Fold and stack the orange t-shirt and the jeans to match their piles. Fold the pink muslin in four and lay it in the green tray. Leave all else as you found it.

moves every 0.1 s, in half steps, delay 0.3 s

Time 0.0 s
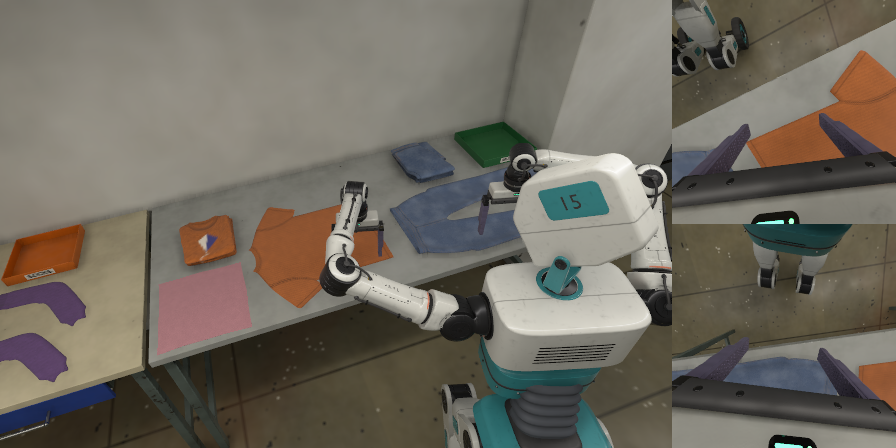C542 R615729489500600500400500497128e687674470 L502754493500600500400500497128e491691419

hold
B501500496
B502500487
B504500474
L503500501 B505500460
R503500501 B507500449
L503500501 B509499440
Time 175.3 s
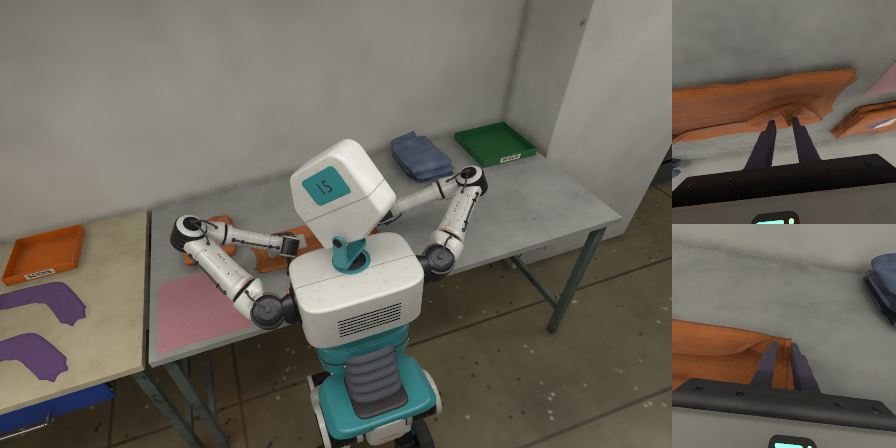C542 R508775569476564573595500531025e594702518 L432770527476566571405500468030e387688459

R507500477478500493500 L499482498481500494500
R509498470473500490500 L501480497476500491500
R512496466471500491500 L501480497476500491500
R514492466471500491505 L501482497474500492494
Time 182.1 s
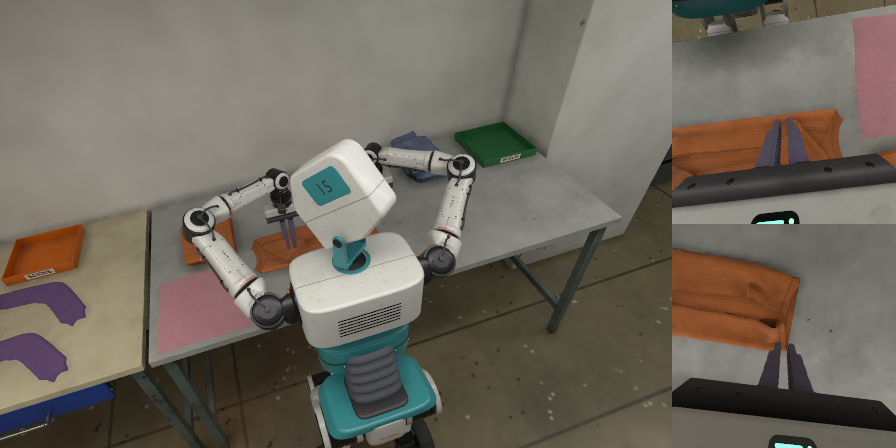C542 R519760546503600491595500532012e585691518 L444759512505599484405500468011e393687465

R490500501500498500500 L494500496500498500500 B500500490
R487500500500498500500 L492500494500498500500 B500500488
R485500501500496500500 L489500491500496500500 B500500486
R482500502500496500500 L486500490500496500500e491494486 B500500484
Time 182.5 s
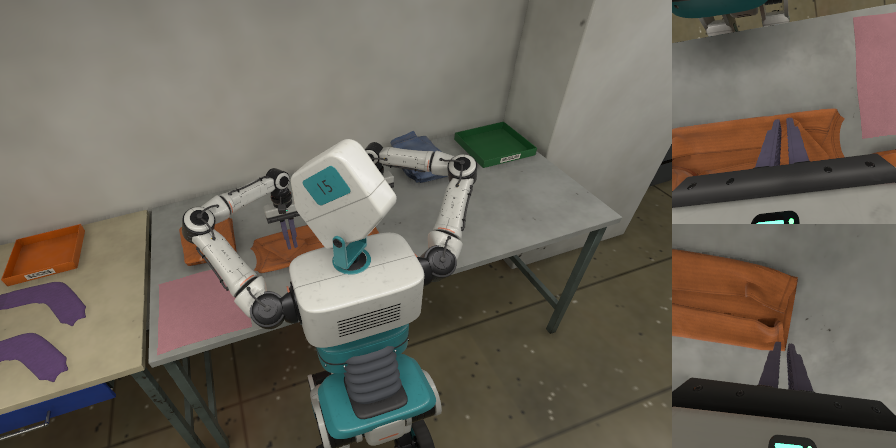C542 R520760546503600491595500531012e585691517 L444759512505599484405500469011e392687466

R476500504500494500500 L484500491500494500500 B500500483
R474500505500494500500e475492507 L482498489500494500500 B500500482
R472500505500494500500 L478500486500494500500 B500500480
R470500504502492499500 L478500484500492500500 B500500479
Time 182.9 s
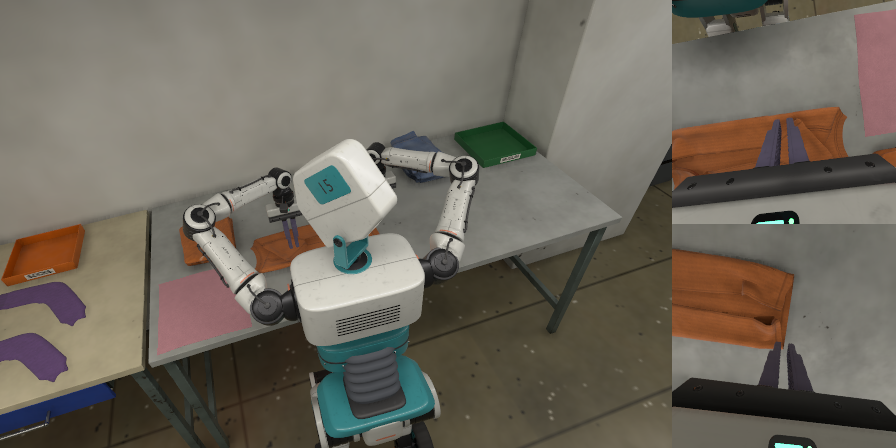C542 R522760546503600491596500529012e586691514 L446759513505599484404500471011e392687468

R467500503500492500500 L476500485500492500500 B500500478
R464500506500492500500 L473500484500492500500 B500500477
R464500506500492500500 L473500482498492501500 B500500477
R461500505501490502500 L473500482498492501500 B500500477
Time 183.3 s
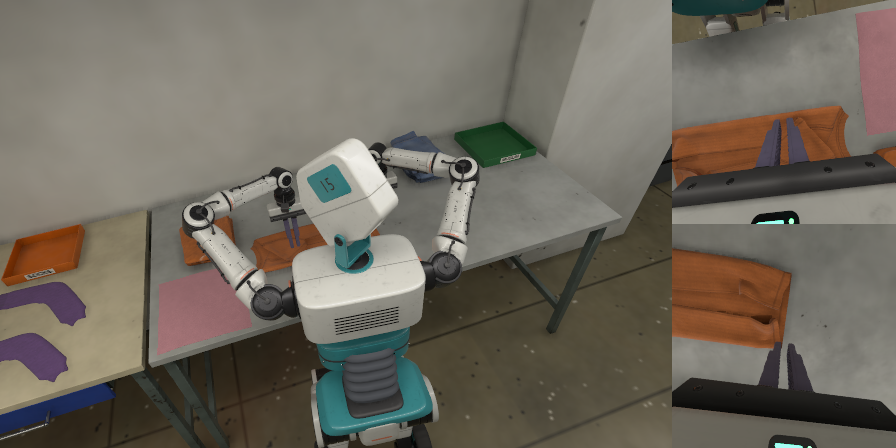C542 R523760545503600491596500529012e585690511 L446759514505599484404500471011e390687471

R460500505501490502500 L473500482500492500500 B500500476
R460500505500492500500 L472500480500490500500 B500500476
R462500507500492500500 L470500481500490500500 B500500477
R462500507500490500500 L471500483501492502500 B500500478
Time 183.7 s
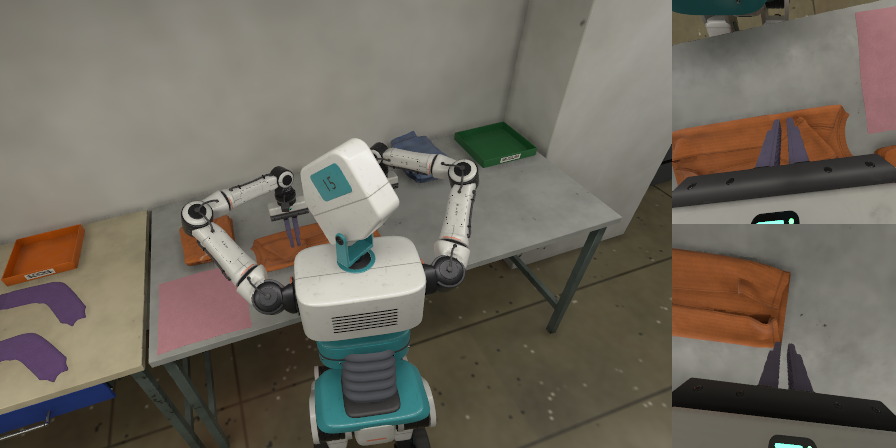C542 R524760545502600491596500528012e584690508 L447759514505599484404500472011e389688474

R460500505502490499500 L471500483499492503500e480500473 B500500478
R461500505502492499500 L473500482498490501500 B500500479
R464500506501492502500 L475500481500492500500 B500500481
R464500506501492502500 L475500483500492500500 B500500482
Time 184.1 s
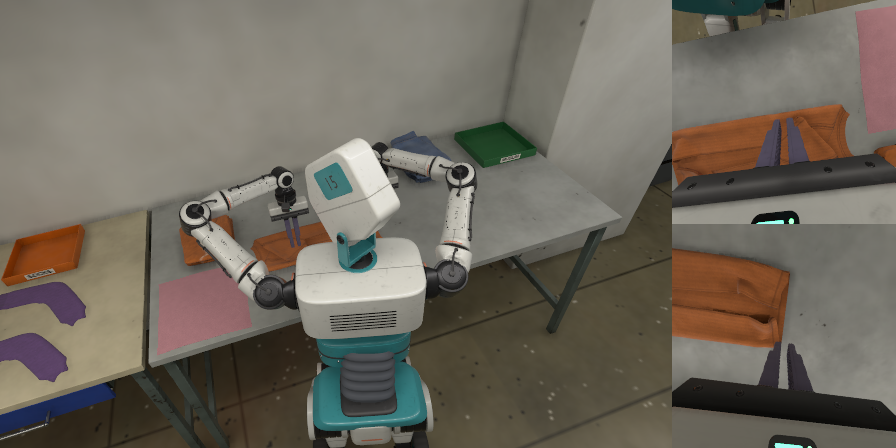C542 R524760545503600491596500529012e582691506 L447759514504599484404499472011e387690476

R468500505500492500500 L476498485500492500500 B500500484
R470500504500492500500 L476500487500494500500 B500500485
R472500503500494500500 L478500486500494500500 B500500487
R476500504500494500500 L481500488498494501500 B500500489
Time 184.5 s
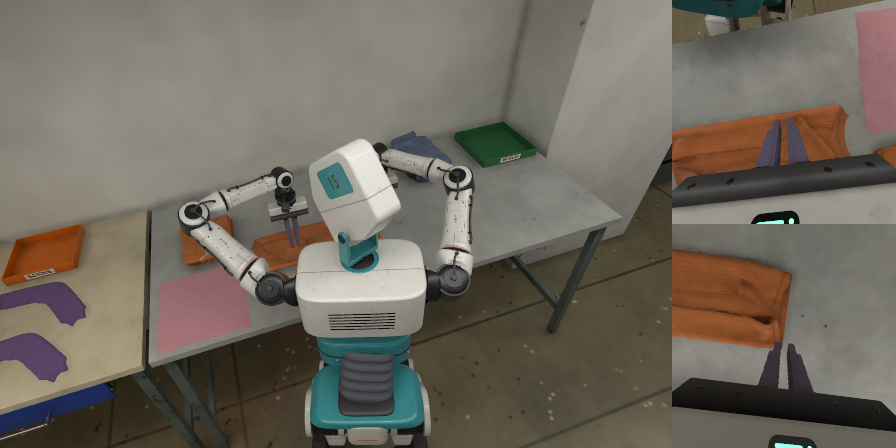C542 R523760545503600491596500529012e579692503 L446759513504599484404500471011e385692477

R478500503 L483500489498494501500 B500500491
R480502505500496500500 L487500492500496500500 B500500493
R484500503500496500500 L489500493500496500500 B500500496
R488500502 L492500494 B500500498
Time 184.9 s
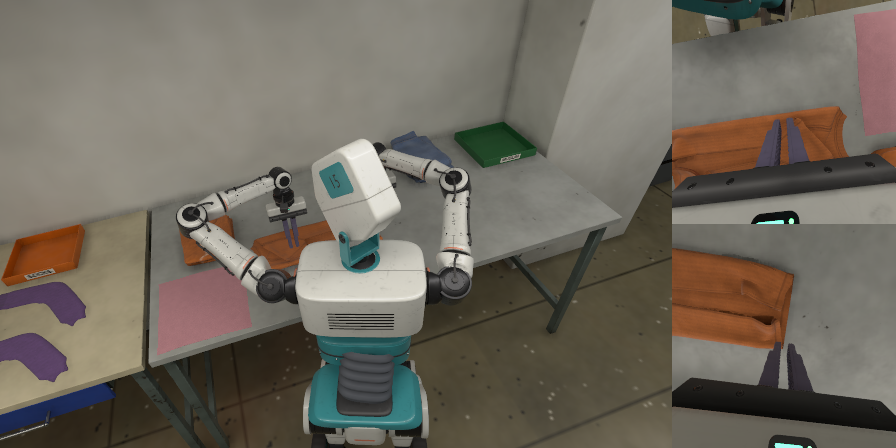C542 R522760546503600491595500530012e576692502 L445759513505599483405499470011e383694477

R490500501500498500500 L492500494500498500500
R494500500
R496500499 L497500499
L497500499
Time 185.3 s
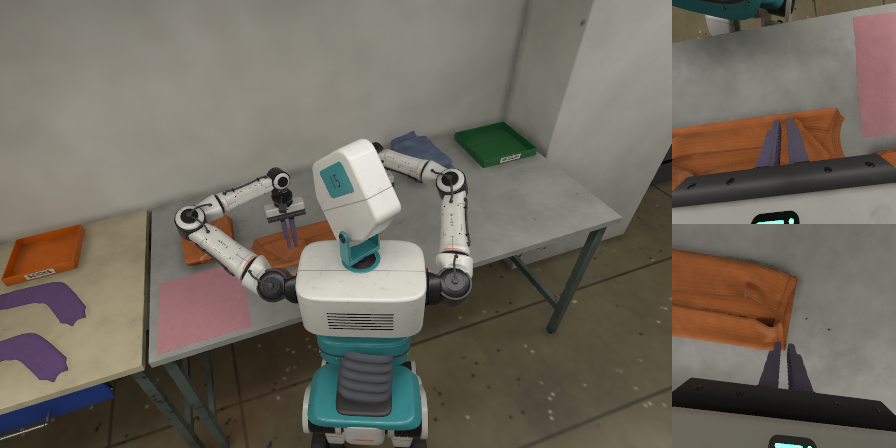C542 R520760546503600491595500531012e574693502 L444759512505599484405500469011e382695476

R498500501
L500500500
hold
hold
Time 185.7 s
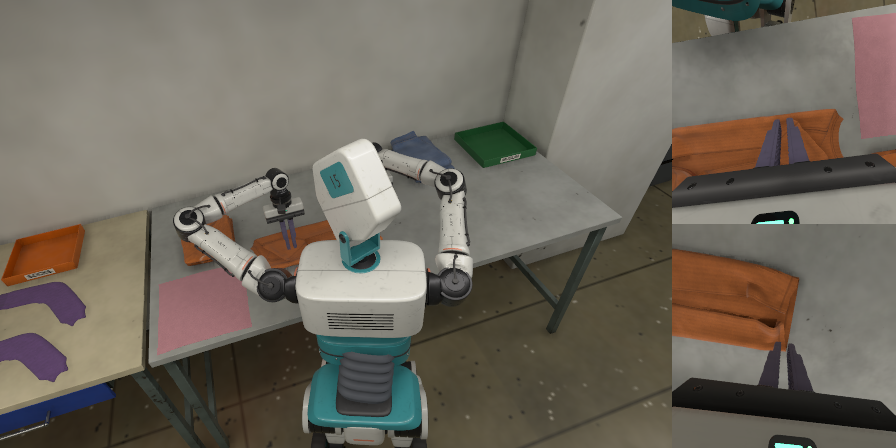C542 R519760546503600491595500531012e573693502 L443759512505599484405500469011e381695476

L500500500500502500503
R501500497503500501500 L504500505502508499500
R501502496504500501504 L510498509502518499505
R502504495507500502500 L515498514503528497500
R502504495507500502506 L519498517505534496500
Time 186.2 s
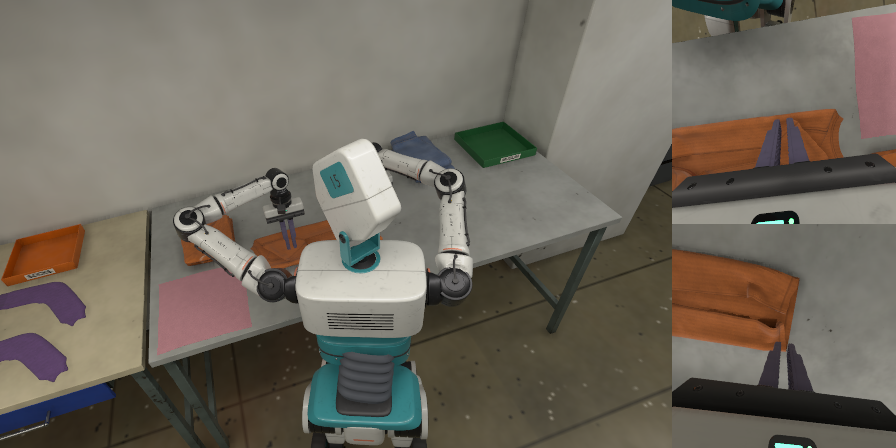C542 R519760546503600491595500531012e574693502 L443759512505599484405500470011e381695476

R502504495508500504500 L520496521505536496500
R502504493508500504500 L520496521505536496505
R502504493508500504500 L520498521505536496500
R502504493508500504505 L519498523505536496500e517492518
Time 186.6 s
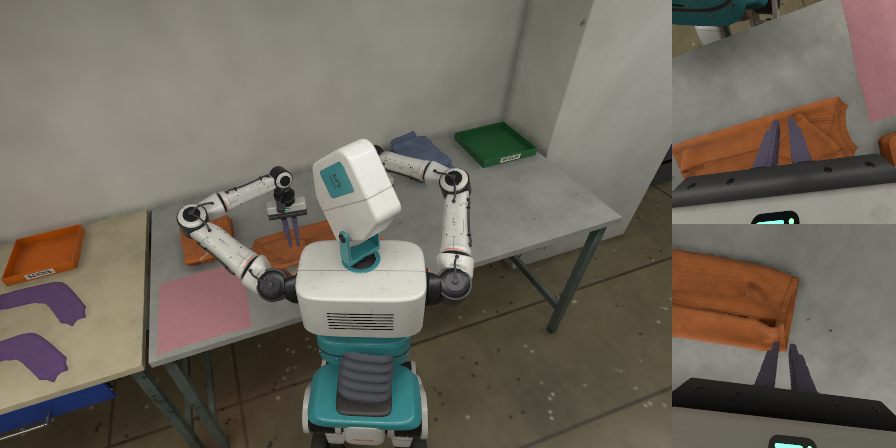C542 R519761545502600496595500531018e578691501 L447758515503599486400502492016e385694480

R502504495509500501500 L519498523505538496500e519492517
R502504495509500501500 L520498523507538496504e516496516
R502504495508500504500 L519500525507536496500e517498518
R502504495508500504504 L519500525505536496500
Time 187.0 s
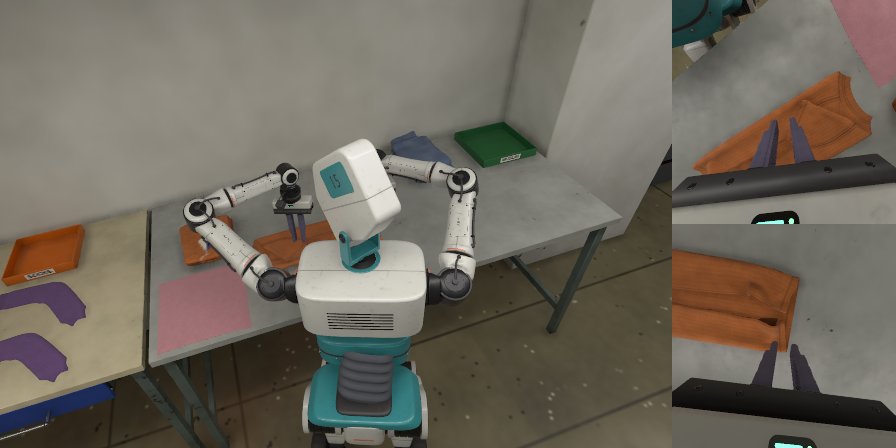C542 R520762543499600502595500531023e583690499 L451758520503599488402505520021e389693485

R501504496505500502500 L519500525504536499500
R501504497504500501500 L517500526504536499503
R503504497504500501500 L516502528504538499500
R502504495504500501503 L517500530504538499500
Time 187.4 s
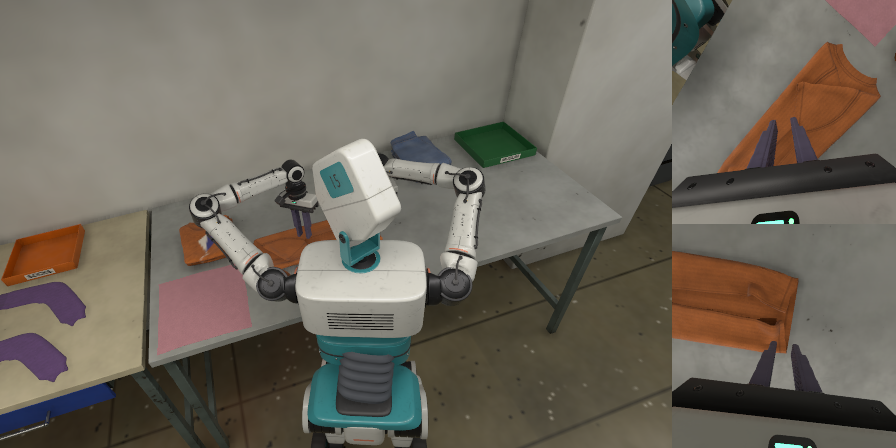C542 R520763542497600509595500531027e587689497 L456758525503600491412506547025e392692489

R501504496505500502500 L517500530504536499500
R501504496505500502500 L516500533504536499503
R501504496 L514502533504538499500e525498519
R501504497503500501503 L516502533502538499500
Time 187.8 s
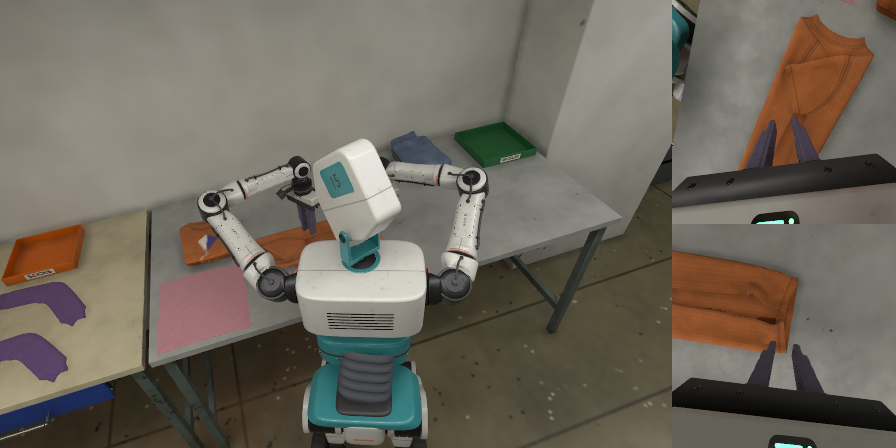C542 R521764541496599512595500531030e589689496 L459758532501600493429506570028e397693494

R501504497505500502500 L516502535504536499500
R501504497505500502500 L516502535504536499503
R501504496504500501500 L516502535504538499500
R501504497504500501503 L517502532504538499500
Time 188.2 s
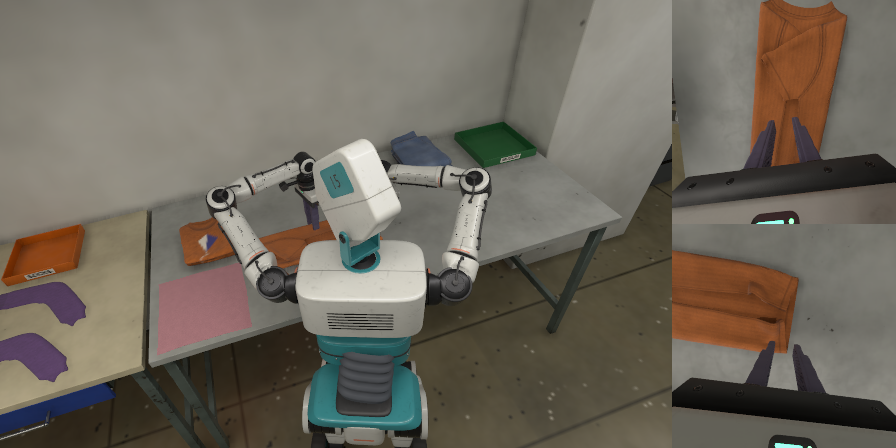C542 R521764541495599514595500531033e590689496 L462758538500600494448505585031e401693497

R501504497505500502500 L517502532504536501500
R499504498505500502500 L519502531504536501503e526500514
R500504500504500501500 L519502531504538499500e526500514
R500502500504500501500 L521500531504538499500
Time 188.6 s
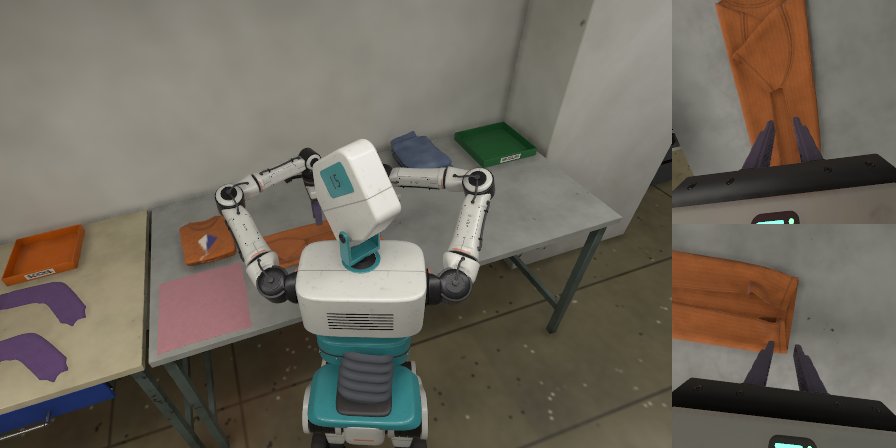C542 R521765540494598519595500531036e593689495 L466758546500600497478503597034e408695502

R500504500 L522502528504536499500
R502504499503500501503 L524504526502536499500
R500504500503500503500 L524504526503538501500
R500504500 L524504526503538501503
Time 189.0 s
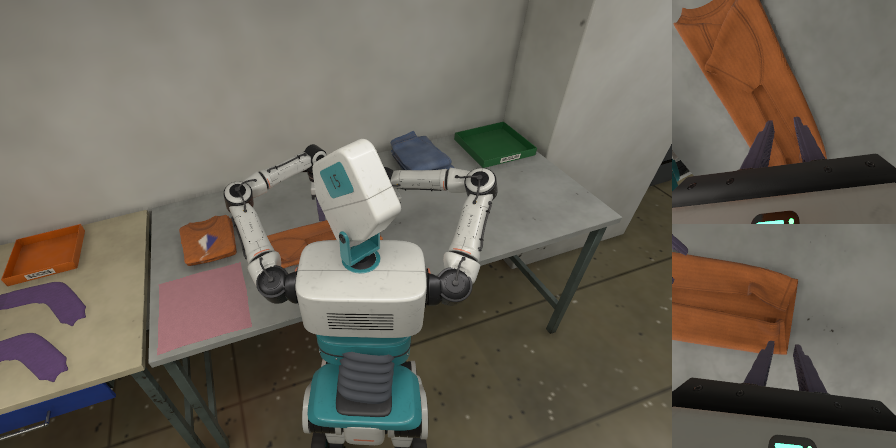C542 R521766540493597522595500531036e594688494 L471759553500600499506501600037e414696506

L524506526503536501500
R500502500501500502504 L524508528503536501500e534502512
R500502500 L526508527503538501500
R500504500501500502500 L528508526503538501500
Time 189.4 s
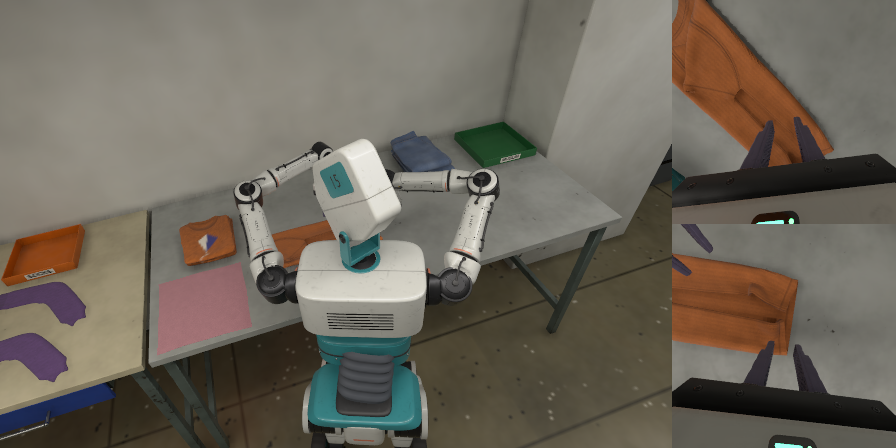C542 R521767540492597524595501531040e595689494 L476760558499600500534500594038e421698509

R500504500501498502500 L529510524503536501500
R500504500501498502500 L533512522503536501500
R500504500501500502500 L538512523504538501500
R500504500501500502500 L542514524503538501500
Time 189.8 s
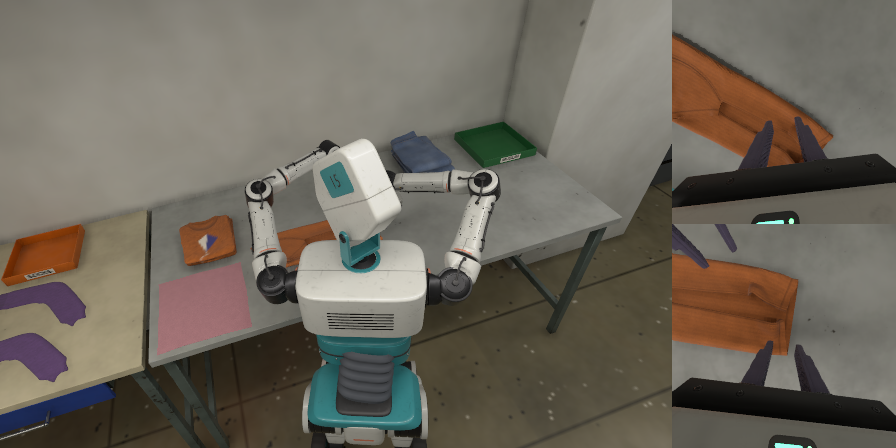C542 R521768540490597524595502532040e596689494 L482762564498600502559499581040e429700512

R500506500501500502500 L547516520501536504500
R500508500501500502500 L555518517502536506500
R498510501499500503500 L570526512503536508500e582512499
R499512503499500503500 L579532509503534508500
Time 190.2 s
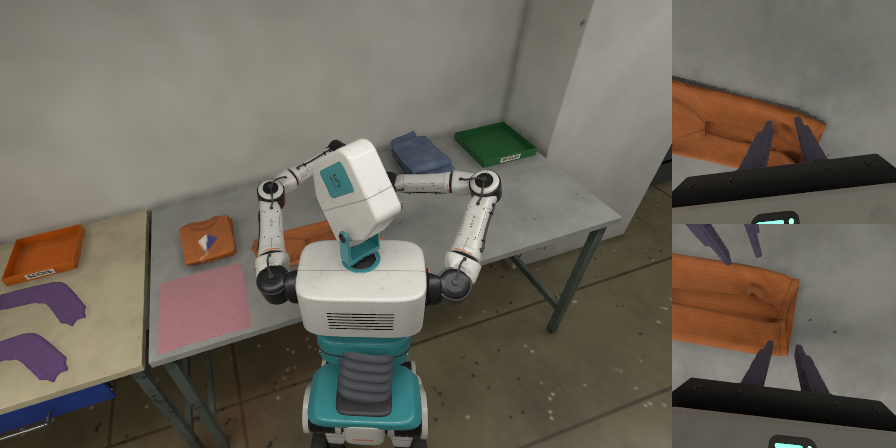C542 R521769540489596525595503532040e597690494 L490764569498600503580499561040e440703514

R499512503 L571528503503528508500
R499508503501500502500 L551520501502520506500
L524510502
R500500500 L507504502
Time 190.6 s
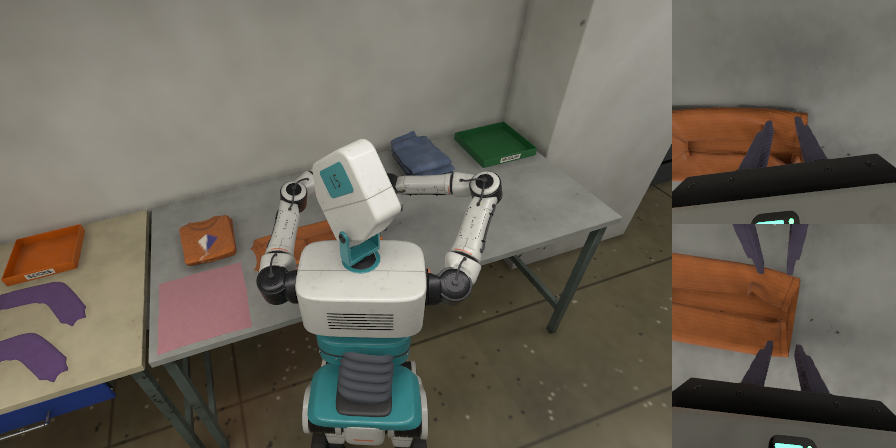C542 R521771540487596524595504532040e597692494 L506770571494600505593504538040e460707513

hold
hold
R500510500 L500510500
R500520500 L500520500
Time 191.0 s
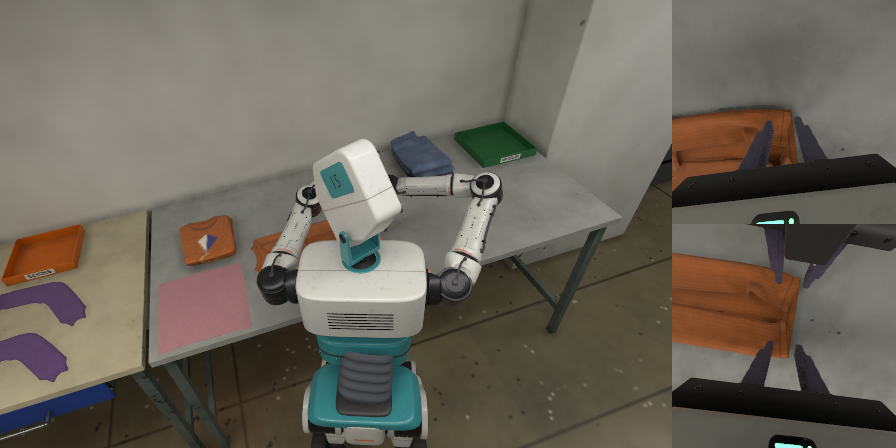C542 R521772540487596524595505532040e597692494 L510772572492599506595505532040e464709512

R500524500 L500524500
R500524500 L500522500
R499524498 L500524500
R499522498 L500522500
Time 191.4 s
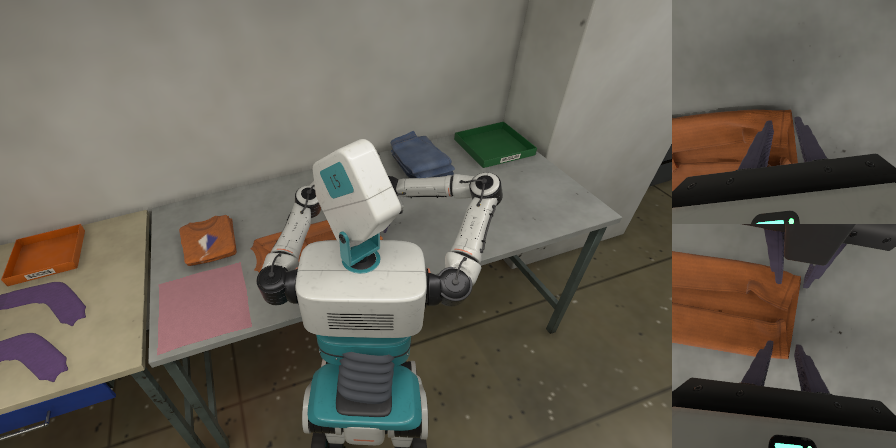C542 R521774540486596525595505532040e597693494 L510774571492599506595505532040e464710513

R500514500 L500514500
hold
hold
hold
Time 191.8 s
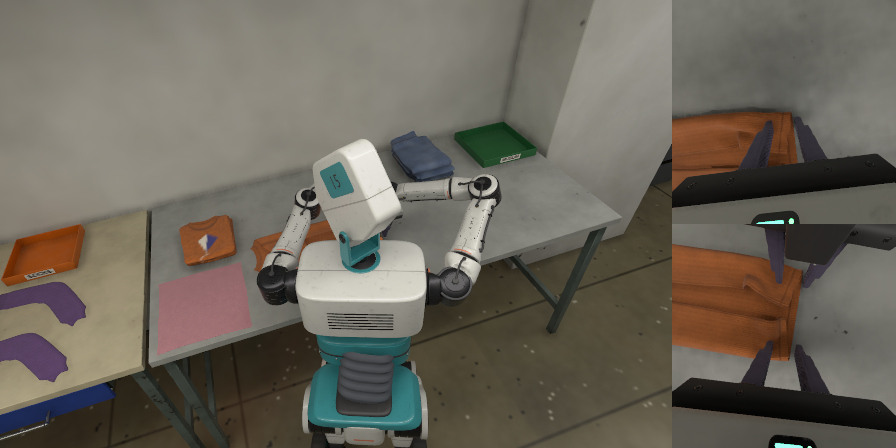C542 R521779540487596525595505532040e597695496 L510779572492599506595505532040e463712513

hold
R500502500 L500502500
L501506502
R501504502 L501508502
R499504503 L500508500
L500508500
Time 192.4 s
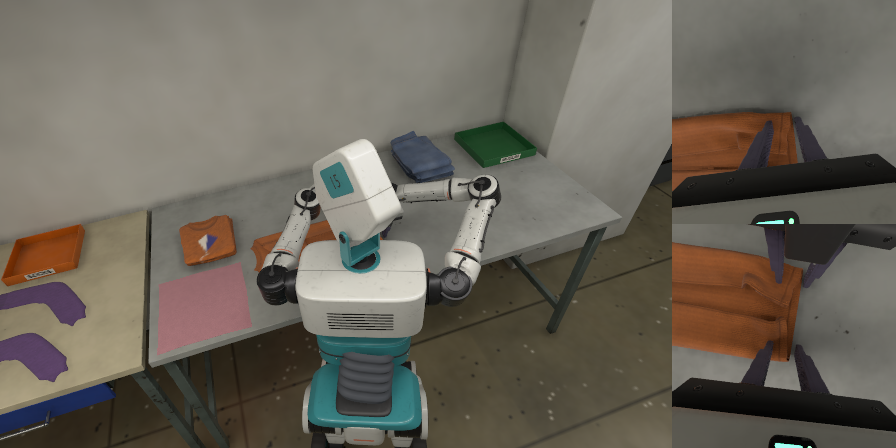C542 R521780540487596525595505532040e597695496 L510780572492599507595505532040e463713513

R500504500500500500495 L500508500500500500495
R498504501 L497508499
R494504500498500501488 L495508498498500501488
R491504499499500503500 L493508498
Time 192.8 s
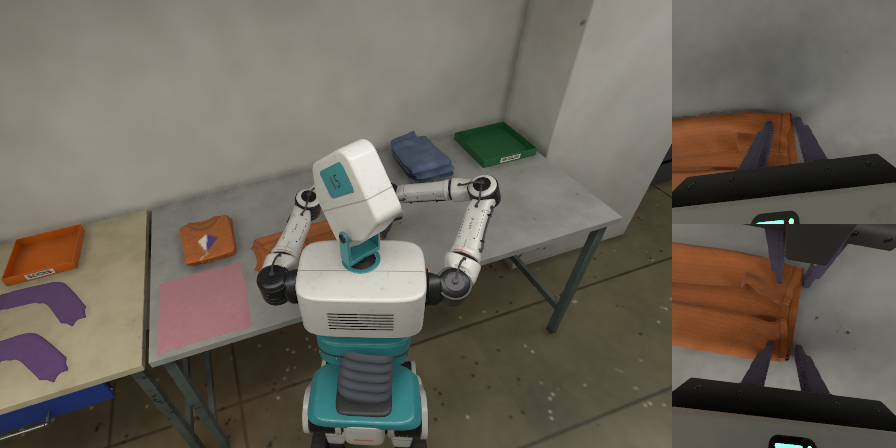C542 R521780540486596525595505532040e597696496 L510781572492599507595505532040e463713513

R493504498501500502493 L493508498500500500492
R493504498 L491508499501500502500
R491506499498500501492 L491508499499500503493
R490506497 L491508499
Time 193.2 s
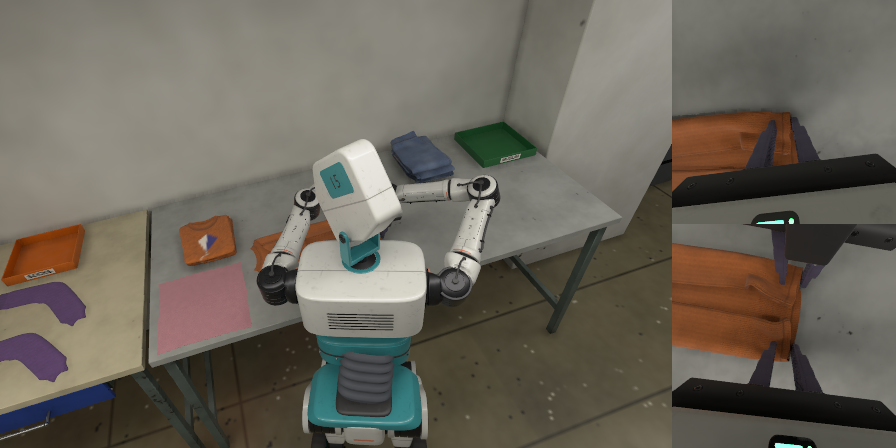C542 R519780540485596525595507532022e597696496 L509780571491599506594506532021e462713514

R493504498499498503495 L491508499498500501494
R492504496 L490508497499500503500
R493506498498500501495 L493510498
R495506498498500501500 L494510500
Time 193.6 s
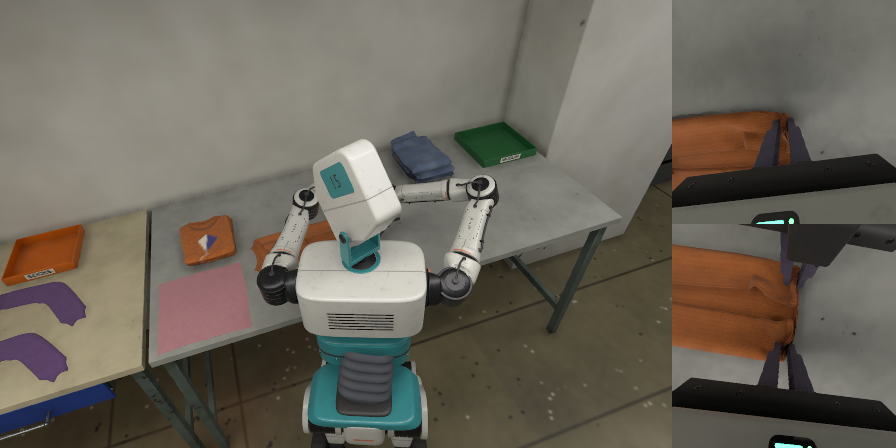C542 R518780540484596524594508533008e596696497 L507780571490599506594508532009e461712514

R497506499
L496510499
hold
hold
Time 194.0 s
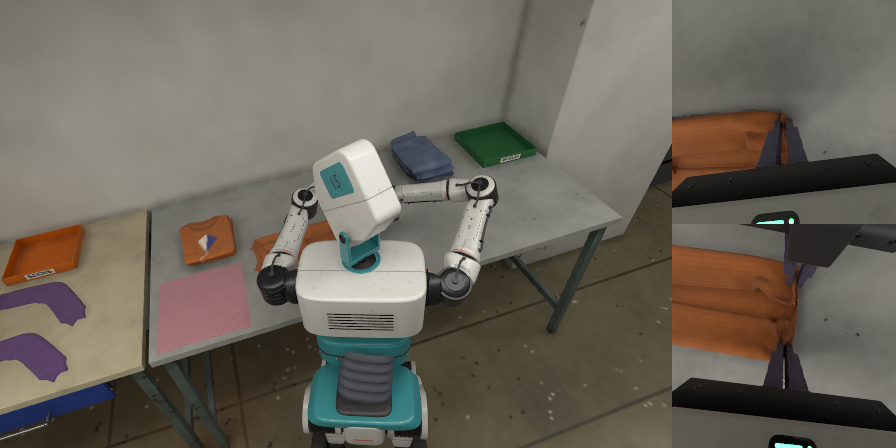C542 R517780539483596524594508533004e596697497 L507780570489599506594508532009e460712514

R500508500
hold
hold
R500506500
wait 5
R500508500
hold
hold
R500506500
hold
hold
hold
R500508500
hold
hold
R500506500
hold
hold
hold
R500508500
hold
hold
hold
R500506500
L496512501
hold
R500508500 L496510501
hold
hold
hold
hold
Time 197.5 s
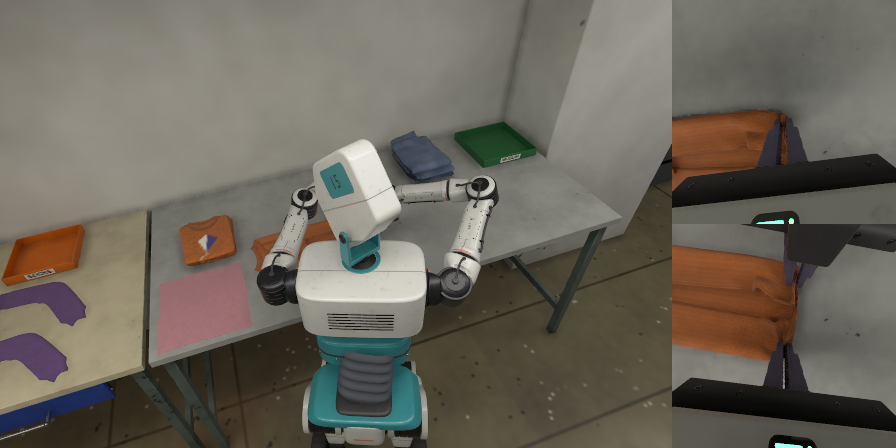C542 R517780539483596524594509533004e596697497 L507780570489599506594508532009e460712514

hold
R500506500
hold
hold
R500508500
hold
hold
hold
hold
hold
R500506500
hold
hold
R500508500
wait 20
R495494498 L491498499
R488480496 L484484497
R480466492 L477466495
R476454491 L473452490500500500495
R469454490 L469452490
R464458489 L464456489501500497500
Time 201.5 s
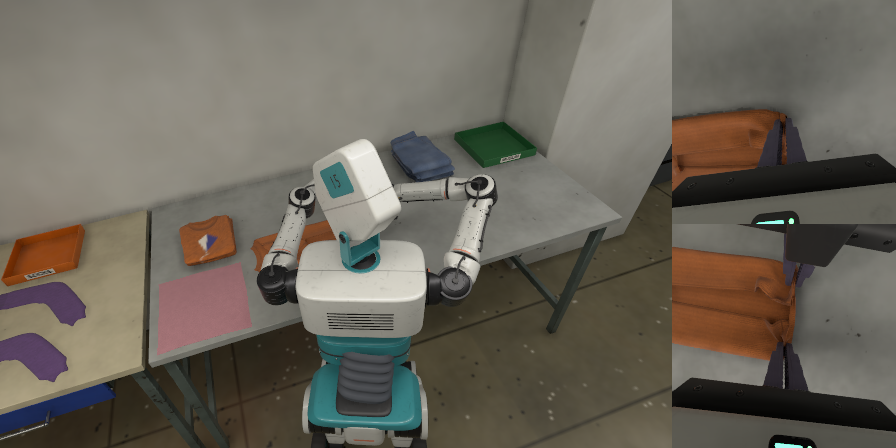C542 R514776538483596523594509533004e594695497 L504777570489599505594509532008e456710514

R460460488 L460460488
R457462487499500503500 L455462486501500497500e441472495
R455464486 L455464486501500496500e442472492
R452464485 L453466487
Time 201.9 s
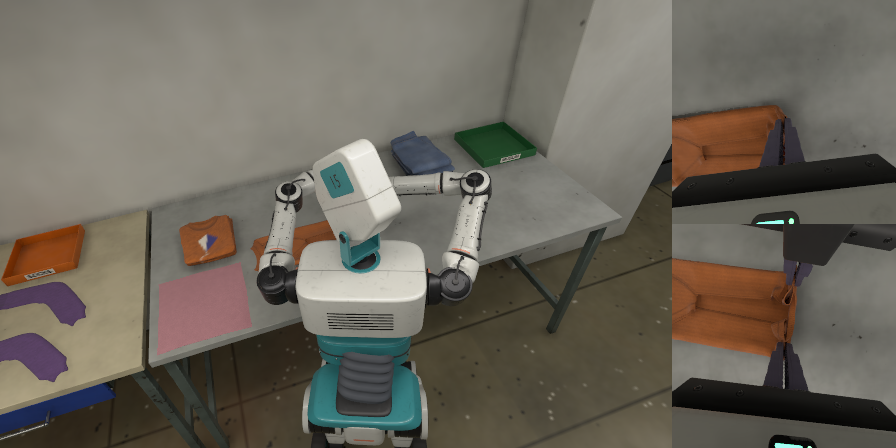C542 R507766536483596523594508533004e589690497 L496767567490599507594507532004e445704514

R453466487 L452466485499500498500
R453466487501500502500 L454466484501500497500
R455464486 L455464486501500496500
R455462486 L455462486
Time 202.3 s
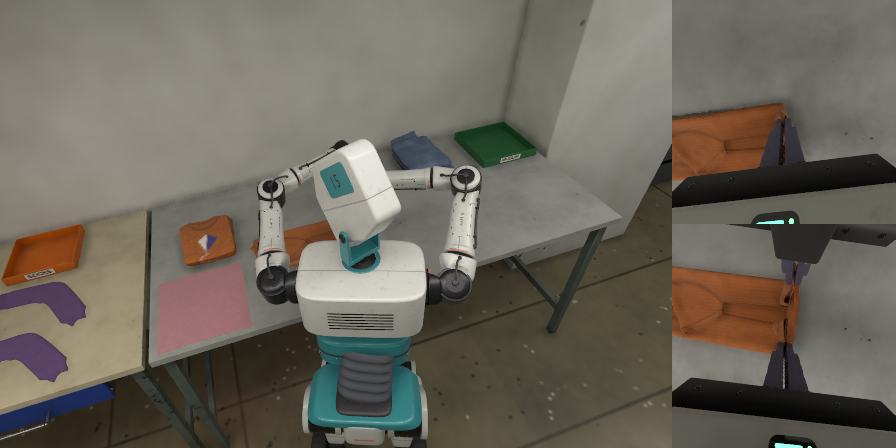C542 R497758533482596523594509533004e581686497 L486759564493599507595504532004e433699512

R455460486 L455458486501500496500
R455458486499500503500 L456458488
R455458486 L455458486501500496500e459482478
R455460486 L457460485501500496500e458482476
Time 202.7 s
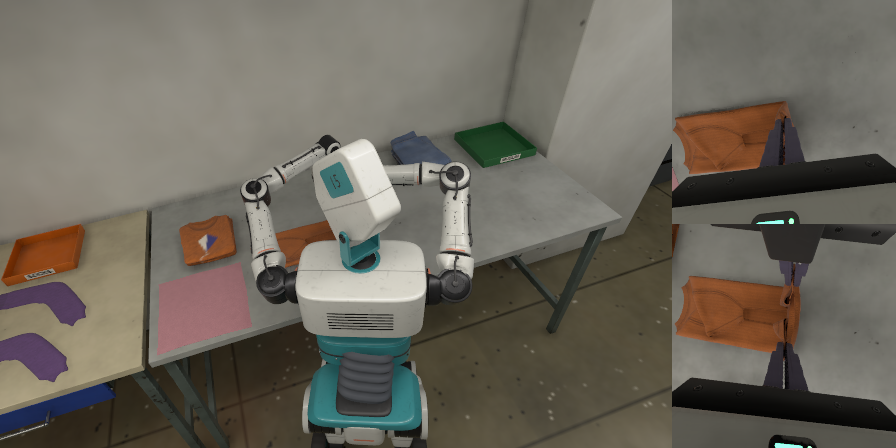C542 R487750530482596523594510532004e572682497 L476750561496600509595501532004e421696508

R453464487501498502500 L455464486502500495500
R453468487 L453470487
R453478487 L452478485501502497500
R452488485 L452488485502502495500
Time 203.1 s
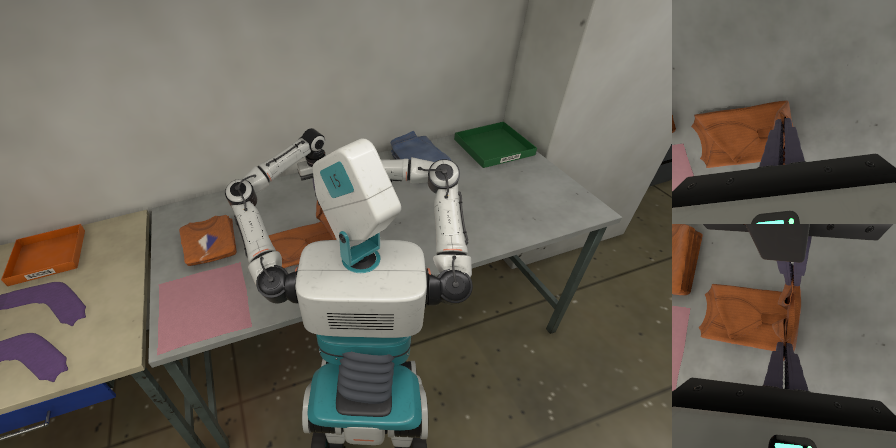C542 R478742527481596522594511533004e566680496 L468742558499600510595498532004e414694505

R451502485 L451500487504500492500
R451510487 L451512487503500490500
R461514490 L461516490501500491500
R473514495 L472514493500500494500
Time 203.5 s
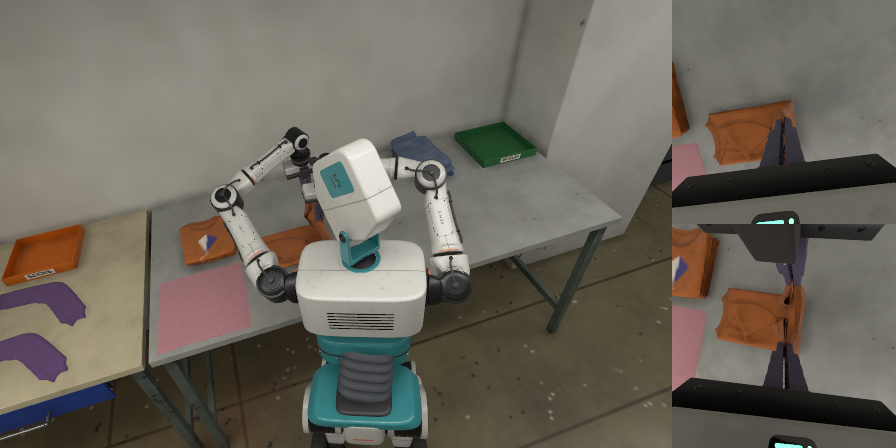C542 R466738523480596522594511533004e553678494 L456739555504599512595493531004e401695498

R489508498 L488508496501500497500
hold
R500500500
hold
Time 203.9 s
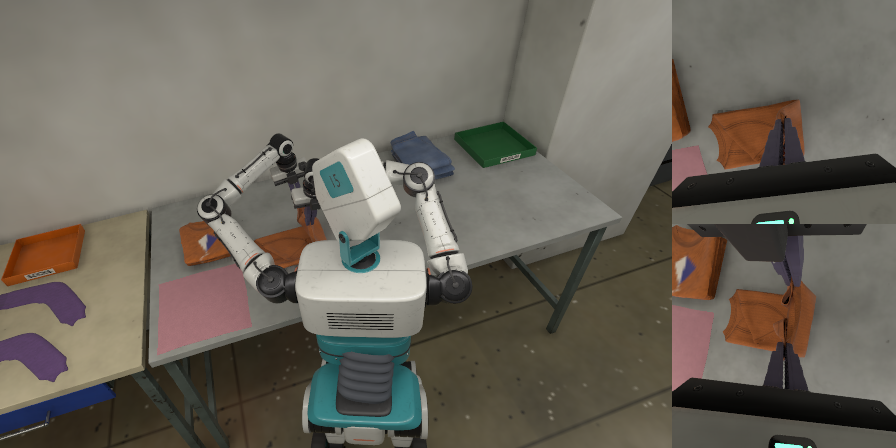C542 R460741522480595522594512533004e547679494 L449741553508599514594488531004e393699493

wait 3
R503500501 L501500502
L503500501 B500500502
R503500501500502500500 L503500501 B500500504
R503500501 L503500501500502500500e504492499 B500500505
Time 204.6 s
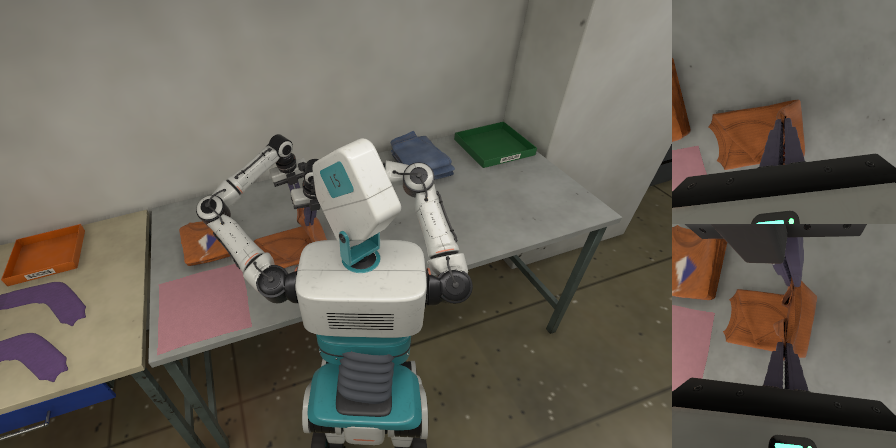C542 R460741522480595523594512533004e548679494 L449741553508599514594488531004e394699493

R504500501e503494497 L505500502 B500500506
R507500502500502500500 L510498505500502500500 B500500507
R508500504 L512500504500502500500 B500500509
R510500505500502500500 L513502506500502500500 B500500511
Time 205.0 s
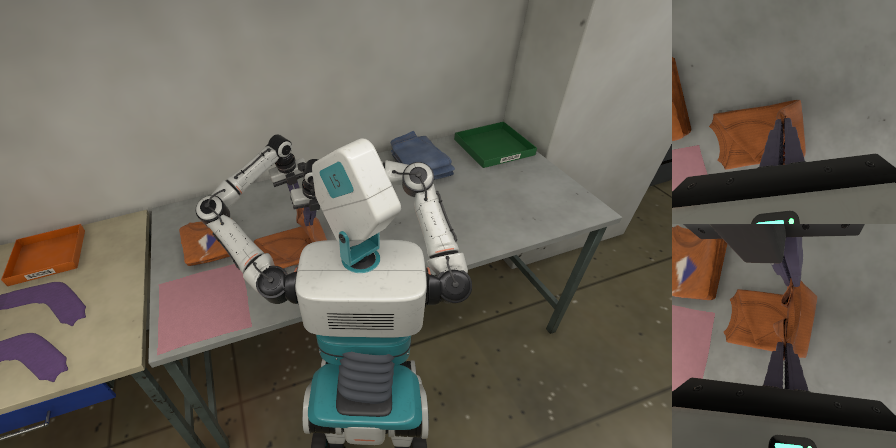C542 R459741522480595523594512533004e547679494 L449742553508599514594488531004e393698492

R510500505500504500500 L515500506500504500500 B500500512
R513500506500504500500 L519500506 B500500513
R515498507500504500500 L520500510502504499500 B500500514
R518500509500506500500 L523500511502506499500 B500500515
